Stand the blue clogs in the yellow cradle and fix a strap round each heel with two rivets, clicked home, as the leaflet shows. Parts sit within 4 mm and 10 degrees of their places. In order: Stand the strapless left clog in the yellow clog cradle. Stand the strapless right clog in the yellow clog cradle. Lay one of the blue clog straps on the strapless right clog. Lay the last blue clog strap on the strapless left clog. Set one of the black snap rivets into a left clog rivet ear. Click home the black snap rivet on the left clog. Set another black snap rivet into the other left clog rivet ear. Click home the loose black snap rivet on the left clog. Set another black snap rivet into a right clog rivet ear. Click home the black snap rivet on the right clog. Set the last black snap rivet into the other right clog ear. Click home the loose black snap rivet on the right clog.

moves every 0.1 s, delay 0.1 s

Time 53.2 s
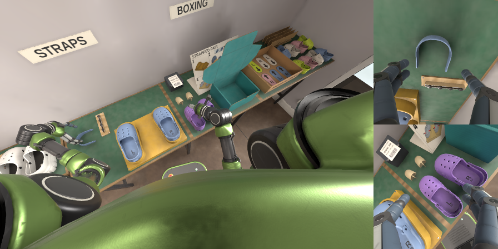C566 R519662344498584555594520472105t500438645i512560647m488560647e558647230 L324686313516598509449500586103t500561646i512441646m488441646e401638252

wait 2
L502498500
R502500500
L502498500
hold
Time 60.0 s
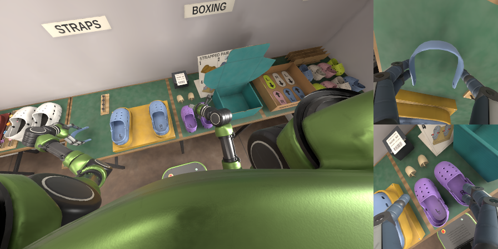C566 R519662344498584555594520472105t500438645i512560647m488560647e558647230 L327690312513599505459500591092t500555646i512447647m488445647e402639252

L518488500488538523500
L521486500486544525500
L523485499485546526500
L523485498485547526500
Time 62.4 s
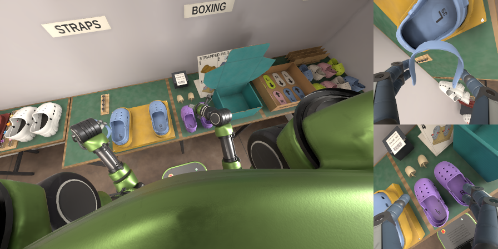C566 R519662345498584555594520472105t500438645i512560647m488560647e557647230 L380658306472580553446533423092t500555646i512447647m488445647e445652227

L536500496471547506500
L533508496473545505500
L529517496476540504500
L519526497484527503500
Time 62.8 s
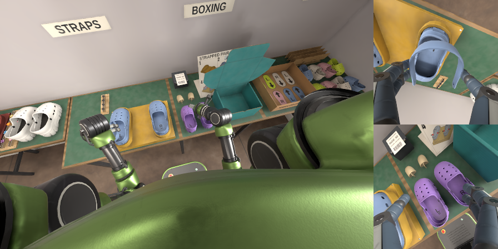C566 R519662345498584555594520472105t500438645i512560647m488560647e557647230 L393660305491594532409505460092t500555646i512447647m488445647e444652227

L510530498492514502500
L503523498
hold
hold
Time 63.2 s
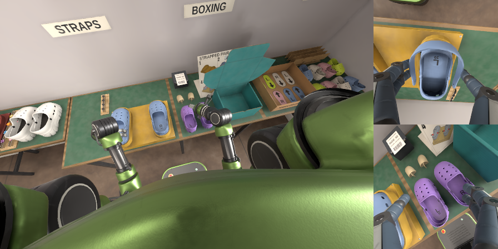C566 R519662345498584555594521472105t500438645i512560647m488560647e557647230 L396669304494597523403499477092t500555646i512447647m488445647e446651223

hold
hold
hold
hold
L500500499
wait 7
L500506500500500499500
L499513501
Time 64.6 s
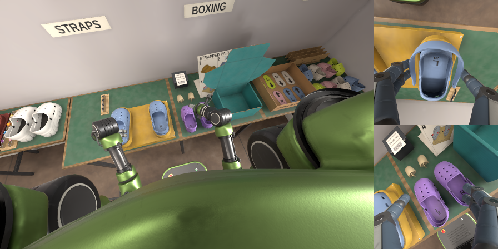C566 R519662345498584555594521472105t500438645i512560647m488560647e557647230 L396669304494597523403499476092t500555646i512447647m488445647e446651222

L498517503
L498516504
L499512505
L499509506
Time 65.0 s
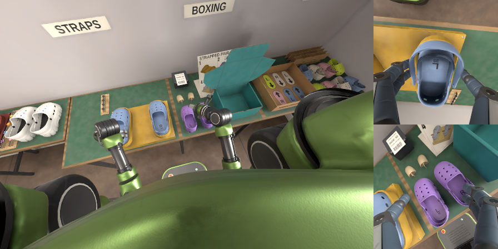C566 R519662345498584555594521472105t500438645i512560647m488560647e557647230 L396674305495597523403500476092t500555646i512447647m488445647e446651222

L498505507
L498503507
L499501506
L499501504t500486500i500510500m500512500
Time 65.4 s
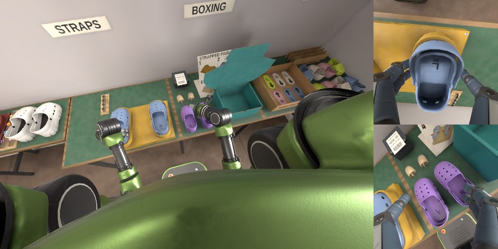C566 R519662345498584555594521472105t500438645i512560647m488560647e557647230 L395677308495597523403500476092t500555646i512447647m488445647e446651223

L500501502t500495500i500503500m500504500
Lt500501500i500499500m500499500
Lt500502500i500498500m500498500
Lt500503500i500497500m500497500
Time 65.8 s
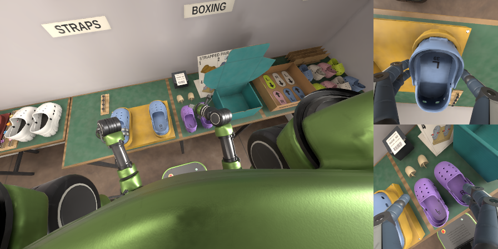C566 R519662345498584555594521472105t500438645i512560647m488560647e557647230 L395678309495597523403500476096t500557645i512445647m488444646e445651224

Lt500504500i500496500m500496500
Lt500504500i500495500
hold
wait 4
L500487499
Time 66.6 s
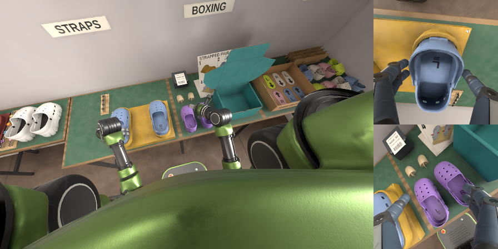C566 R519662345498584555594521472105t500438645i512560647m488560647e557647230 L395678309495597523403500476104t500562645i512440647m488440646e445651224

L500474499
L500466499
L500468499
L500478499
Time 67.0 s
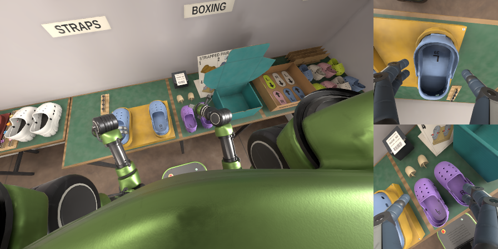C566 R519662345498584555594521472105t500438645i512560647m488560647e557647230 L395669309494597524403500476104t500562645i512440647m488440646e444652227

hold
L501497499
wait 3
Lt500502500i500497500m500497500
Lt500507501i500493501m500493501
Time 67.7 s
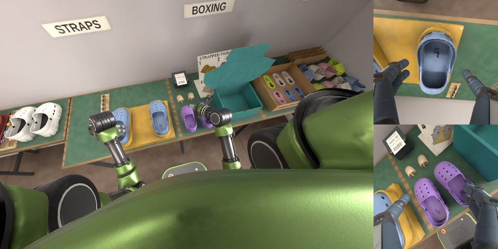C566 R519662345498584555594521472105t500438645i512560647m488560647e557647230 L395665309495597523403500476105t500562645i512440647m488440646e443652229

Lt500511500i500489500m500489500
Lt500511500i500490500m500490500
Lm500493500
Li500497500
